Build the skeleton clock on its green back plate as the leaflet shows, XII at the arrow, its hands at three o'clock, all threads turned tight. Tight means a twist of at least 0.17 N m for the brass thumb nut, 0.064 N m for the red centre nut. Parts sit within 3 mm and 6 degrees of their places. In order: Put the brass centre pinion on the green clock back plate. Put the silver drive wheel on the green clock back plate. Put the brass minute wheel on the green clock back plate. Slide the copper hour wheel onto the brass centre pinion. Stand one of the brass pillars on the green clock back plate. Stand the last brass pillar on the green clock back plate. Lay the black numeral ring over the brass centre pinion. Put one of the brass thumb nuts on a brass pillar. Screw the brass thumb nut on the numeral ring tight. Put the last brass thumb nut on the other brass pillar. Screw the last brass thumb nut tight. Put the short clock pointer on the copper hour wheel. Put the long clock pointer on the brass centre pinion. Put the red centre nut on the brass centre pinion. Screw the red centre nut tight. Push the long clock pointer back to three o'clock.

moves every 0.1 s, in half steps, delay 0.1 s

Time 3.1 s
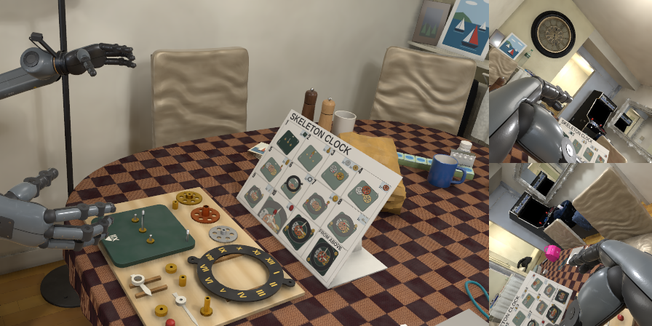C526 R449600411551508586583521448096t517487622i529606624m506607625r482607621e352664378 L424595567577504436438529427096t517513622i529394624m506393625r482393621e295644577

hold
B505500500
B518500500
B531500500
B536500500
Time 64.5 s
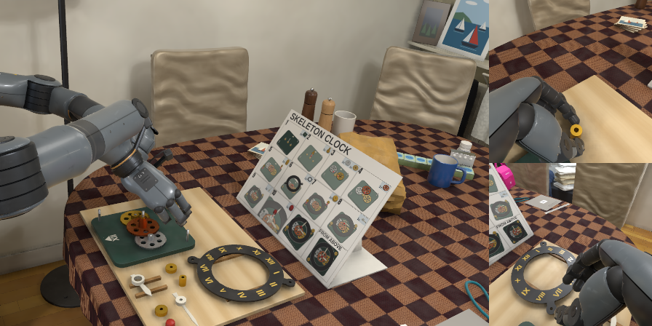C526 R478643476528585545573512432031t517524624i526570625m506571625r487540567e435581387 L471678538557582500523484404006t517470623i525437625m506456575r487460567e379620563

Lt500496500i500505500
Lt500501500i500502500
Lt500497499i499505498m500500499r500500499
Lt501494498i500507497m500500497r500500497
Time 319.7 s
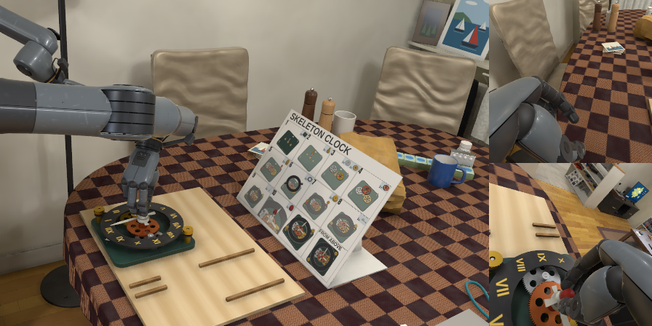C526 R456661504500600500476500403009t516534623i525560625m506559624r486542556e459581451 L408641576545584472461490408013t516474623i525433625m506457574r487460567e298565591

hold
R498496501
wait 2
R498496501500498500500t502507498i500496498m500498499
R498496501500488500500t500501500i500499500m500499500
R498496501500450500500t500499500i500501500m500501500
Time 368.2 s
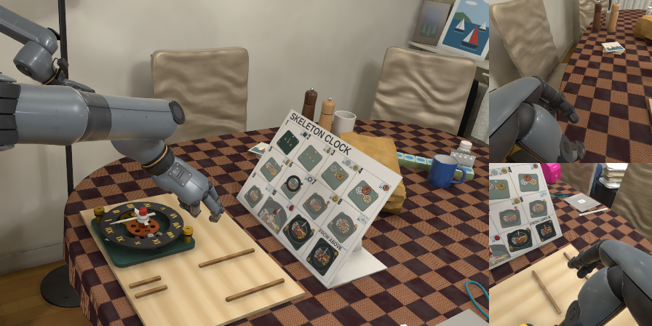C526 R488636475505585553590519461096t517487622i529601625m506600626r487540567e431558383 L408641576545584472461490408013t516474623i525433625m506457574r487460567e298565591

Rt500501501i500501500m500501499
R499500503499496498500t500506502i500495500m500491500
R496502505497494499500t500512502i499490500m500488500
R491504508496488498500t500514501i499490499m500488500
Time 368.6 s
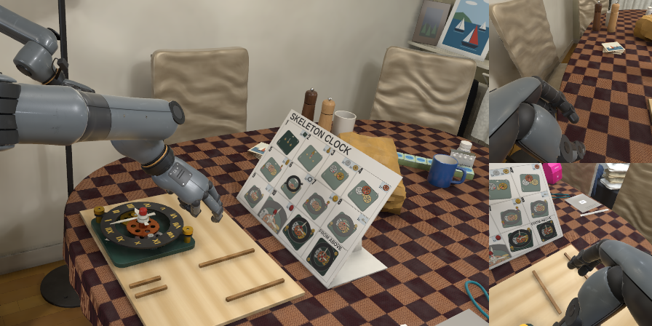C526 R488636475505585552591518463092t517491623i528598625m506600625r487540567e431558383 L408641576545584472461490408013t516474623i525433625m506457574r487460567e298565591

R487506513494482494500t500510500i499491499m500488500
R482510517491474493500t500509499i499490500m500488500
R479512519491470493500t500511500i499487500m500488500
R478512522490468492500t500512500i499488500m500488500
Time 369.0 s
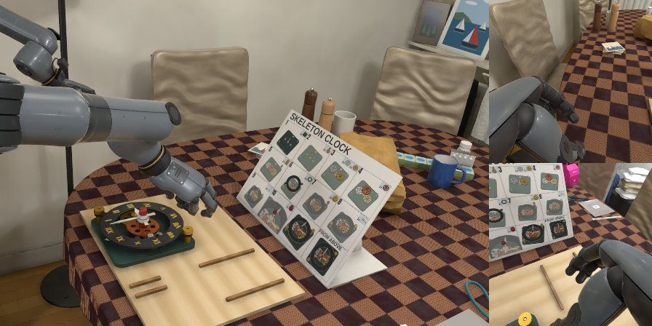C526 R485638478500588548596513477063t517505624i527585625m506584625r487540567e432559384 L408641576545584472461490408013t516474623i525433625m506457574r487460567e298565591

R476512523490468492500t500512500i499488500m500488500
R476512523490468492500t500510500i500495500m500493500
R477512520490468492500t500510500i500495500m500495500
R477512520489468493500t500503499i500496499m500497499
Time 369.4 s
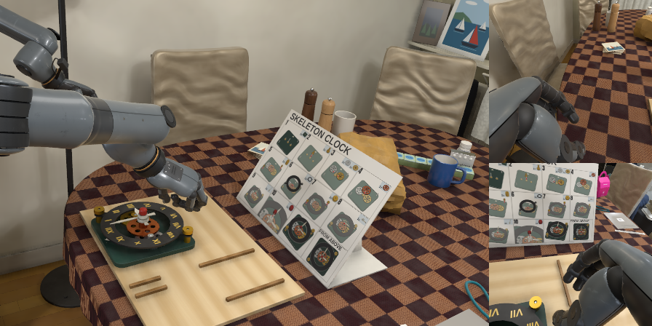C526 R479641483495591541600506500037t517519624i526572625m506572625r487540567e433560385 L408641576545584472462490408013t516474623i525433625m506457574r487460567e298565591

R476512523489468493500t500499500i500499500m500499500
R476512523490468492500t500502500i500499500m500499500
R476512523490468492500t501512498i500495499m500495499r500500499
R476512523491468493500t500501500i500499500m500499500r500500501
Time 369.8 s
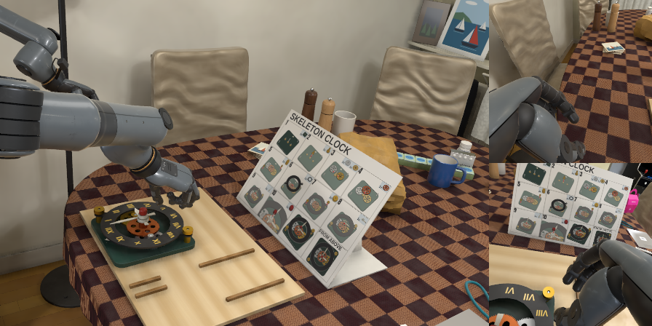C526 R474643487492594532597500524031t517522624i526570625m506570624r487540567e436561387 L408641576545584472462490408013t516474623i525433625m506457574r487460567e298565591

R475512521491468493500t500502500i500499500m500499500r500501500
R475512521490468492500t499497501i500502501m500502501r500500501
R476512523490468492500
R476512523489468493500t500499500
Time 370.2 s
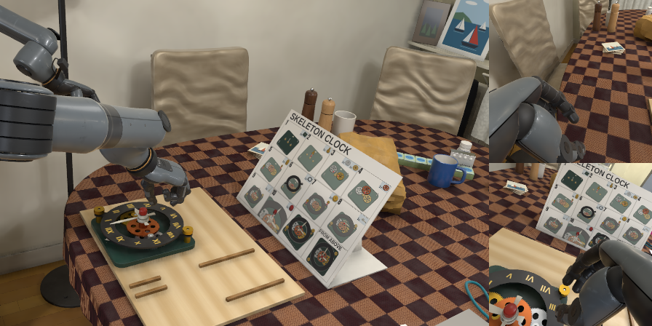C526 R469646492491597523588497547027t517525623i525568625m506568625r487540567e439562389 L408641576545584472462490408013t516474623i525433625m506457574r487460567e298565591

R475514521489468493500
R475514521490468492500
R475512521490468492500
R476512523490468492500
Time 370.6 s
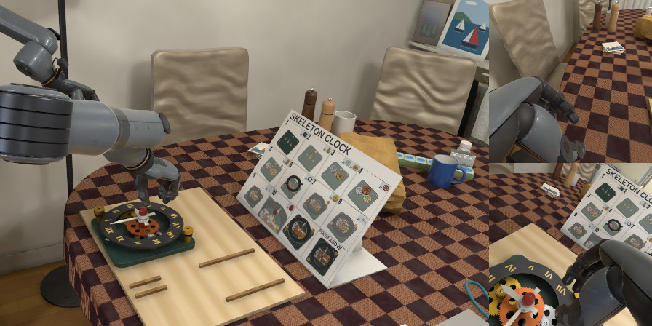C526 R464649497492599514574497567028t517525623i526569625m506569625r487540567e442565392 L408641576545584472462490408013t516474623i525433625m506457574r487460567e298565591

R476512523490468492500e519504524
R475514521491468493500
R475514521491470493500
R480516517492476495500
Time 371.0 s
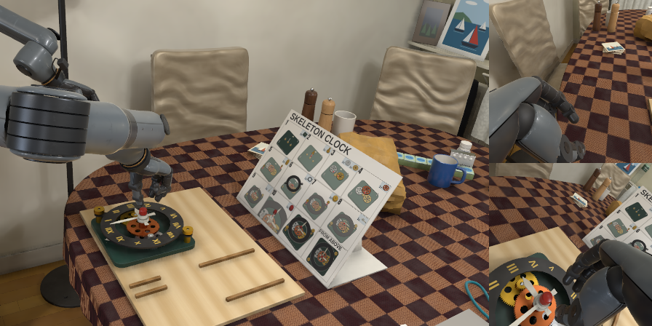C526 R459652501496600505556498583028t517525623i526569625m506569625r487540567e446566397 L408641576545584472462490408013t516474623i525433625m506457574r487460567e298565591

R485516514492482495500
R491514508496488498500
R496510505499494498500
R498506501
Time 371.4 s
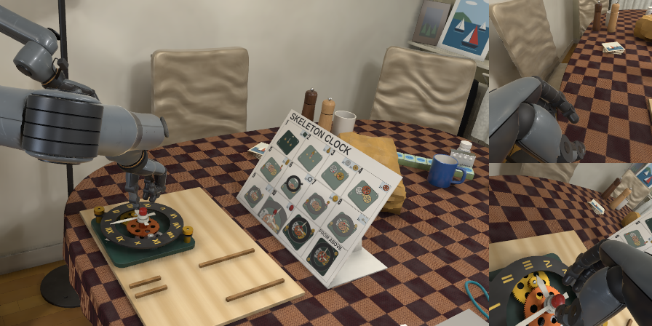C526 R456655503498600501545500589028t517525623i526569625m506569625r487540567e449568401 L408641577545584472462490408013t516474623i525433625m506457574r487460567e298565591

hold
hold
R500506500
R500512500
R499518498
